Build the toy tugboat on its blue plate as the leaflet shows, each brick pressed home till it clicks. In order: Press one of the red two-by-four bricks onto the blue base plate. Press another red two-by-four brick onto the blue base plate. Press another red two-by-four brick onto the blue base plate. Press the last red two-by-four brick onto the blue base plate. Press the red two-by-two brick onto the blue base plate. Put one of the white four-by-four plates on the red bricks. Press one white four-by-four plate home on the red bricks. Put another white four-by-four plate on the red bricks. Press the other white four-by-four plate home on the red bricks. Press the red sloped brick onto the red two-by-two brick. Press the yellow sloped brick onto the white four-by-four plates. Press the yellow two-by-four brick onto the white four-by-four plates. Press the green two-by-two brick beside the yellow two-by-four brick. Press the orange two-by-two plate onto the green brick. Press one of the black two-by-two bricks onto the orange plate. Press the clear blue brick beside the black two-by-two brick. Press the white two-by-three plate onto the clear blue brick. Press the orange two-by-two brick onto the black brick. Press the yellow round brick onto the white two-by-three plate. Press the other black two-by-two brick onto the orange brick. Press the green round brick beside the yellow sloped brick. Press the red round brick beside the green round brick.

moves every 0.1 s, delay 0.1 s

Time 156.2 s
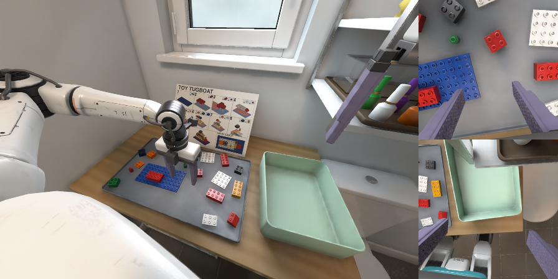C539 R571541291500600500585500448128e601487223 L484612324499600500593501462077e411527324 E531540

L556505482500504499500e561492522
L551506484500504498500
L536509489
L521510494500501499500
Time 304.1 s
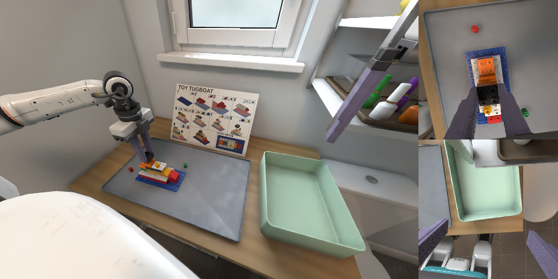C539 R571541291500600500585500448128e601487223 L442599342500600500529500596030e381538298 E531540

L500500501
hold
L500503500
L500505500
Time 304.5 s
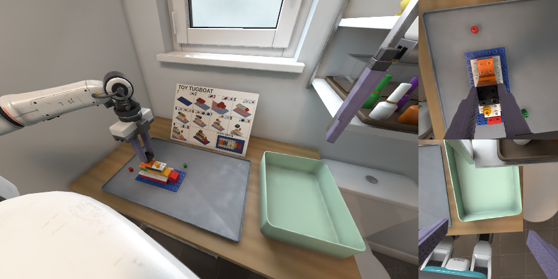C539 R571541291500600500585500448128e601487223 L442599342500600500529500596030e381538298 E531540

L500505500
L501504500
L500504500
L500504500
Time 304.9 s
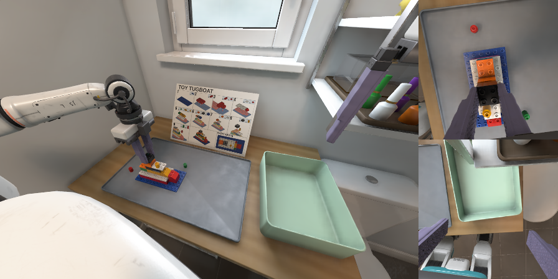C539 R571541291500600500585500448128e601487223 L442601342500600500529500596030e381538298 E531540

hold
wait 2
L500505500
L500508500
hold
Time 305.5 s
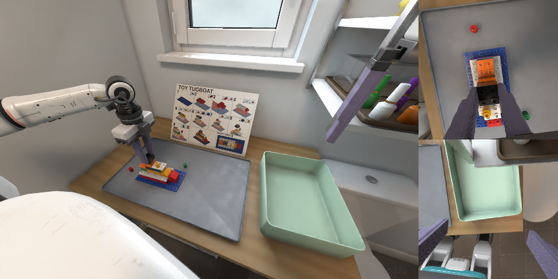C539 R571541291500600500585500448128e601487224 L442601342499600500529500596030e381538299 E531540

L500508500
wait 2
L500502500
L500501500500500500510
L500500500500500500509
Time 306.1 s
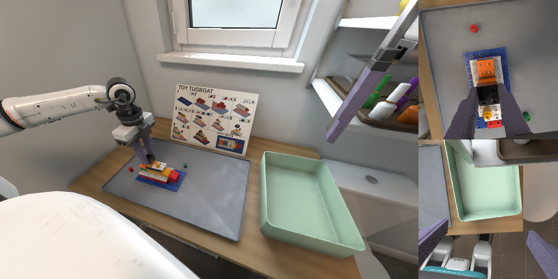C539 R571541291500600500585500448128e601487223 L442602342500600500529500596030e381538298 E531540

hold
hold
hold
hold
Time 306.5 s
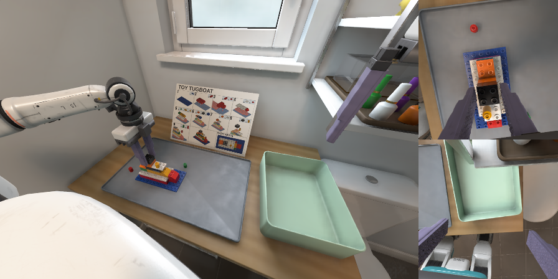C539 R571541291500600500585500448128e601487223 L442602342500600500529500596039e381538298 E531540

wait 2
L501489501
L504479502500499500500
L516475505500494500500
L528478508500486500490
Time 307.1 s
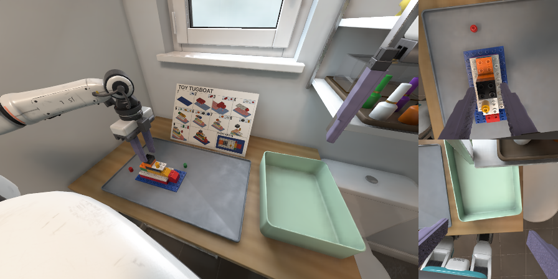C539 R571541291500600500585500448128e601487223 L443596343500600500527500596039e382537299 E531540

L534492511500475500500
Re500500500 L534508511500467500500e523497526
L532519510500463500500
L531522510500462499500
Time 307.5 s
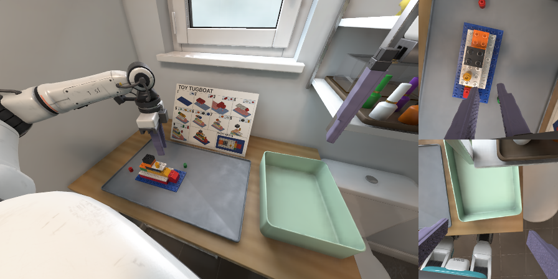C539 R571541291500600500585500448128e601487223 L458595347499600500487500599029e391537310 E531540

L529526508500462499500
L525528508501462500500
L520530506501464500500
L514529504500468499500
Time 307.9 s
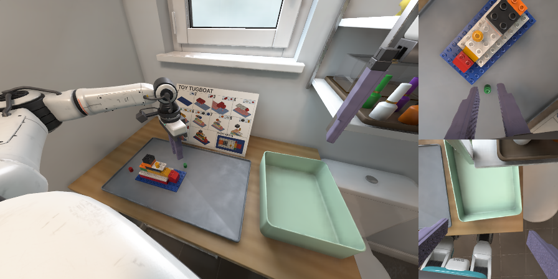C539 R571541291500600500585500448128e601487223 L470607351499600500436500577029e401538319 E531540

L507524502500476499500
L503517501501485500500
L501509500501494500500
hold
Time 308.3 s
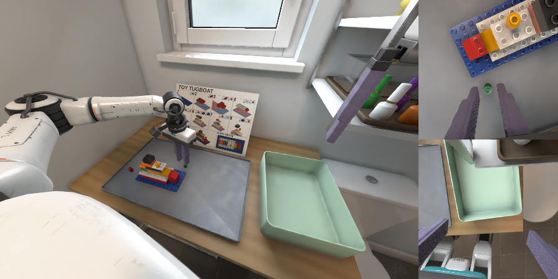C539 R571541291500600500585500448128e601487223 L473616351500600500415500553029e404542321 E531540

hold
L500500500500500500500
hold
L500501500
L500506500
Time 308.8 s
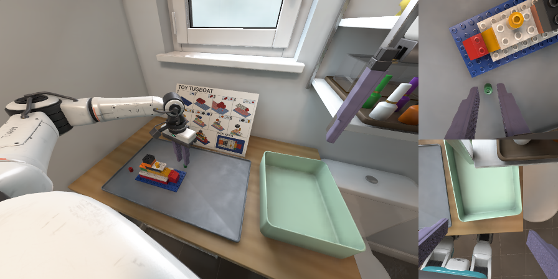C539 R571541291500600500585500448128e601487223 L473616351500600500415500553029e404542321 E531540

L501512500e501499501
L501515500
L501514500
L500511500
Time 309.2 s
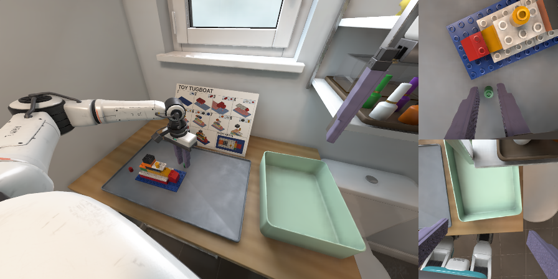C539 R571541291500600500585500448128e601487223 L473622351500600500415500553029e405542322 E531540

L499507500
L500503500
L500501500
L500500500500500500477
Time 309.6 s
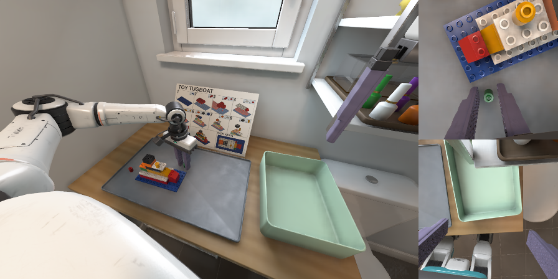C539 R571541291500600500585500448128e601487223 L473624351500600500415500553029e405543322 E531540

hold
hold
hold
hold
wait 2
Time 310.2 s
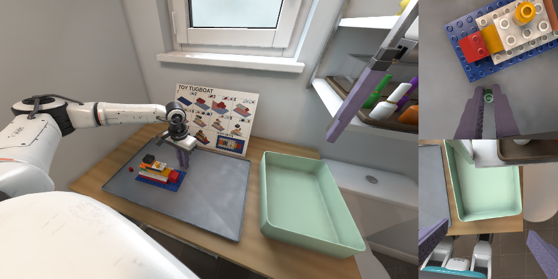C539 R571541291500600500585500448128e601487223 L473624351500600500415500553014e405543322 E531540

hold
L500491500
L500479500
L498463497
L495453492500499500500
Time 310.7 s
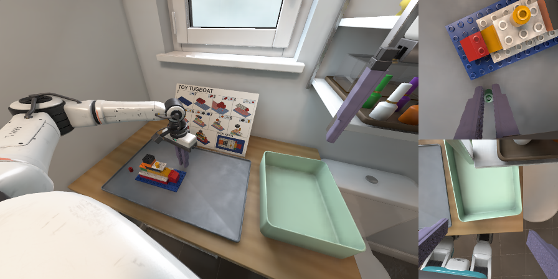C539 R571541291500600500585500448128e601487223 L473620351500600500415500553014e405542321 E531540

L488454480500496500500
L480463467499492500500
L473481457499489500500
L470500454499489501500
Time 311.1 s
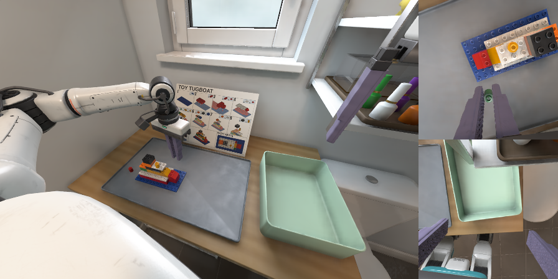C539 R571541291500600500585500448128e601487223 L466600341501600501411500546014e394537313 E531540

L474519463499489501500
L482530476499490500500
L491529491499493500500
L498520501499496500500
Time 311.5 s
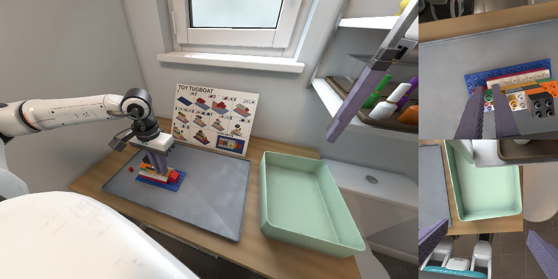C539 R571541291500600500585500448128e601487223 L457608327500600500405500532014e385539304 E531540

L500510503
L500503502
hold
L500500500
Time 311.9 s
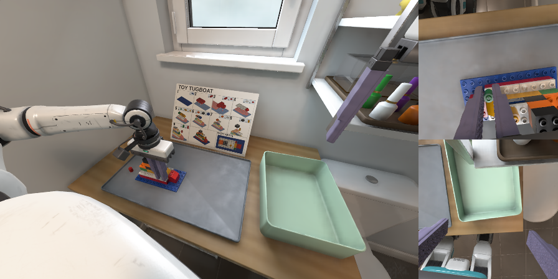C539 R571541291500600500585500448128e601487223 L457612328500600500404500529014e386539304 E531540

L500501500
L501504502
L502507505
L502507504
L501506501
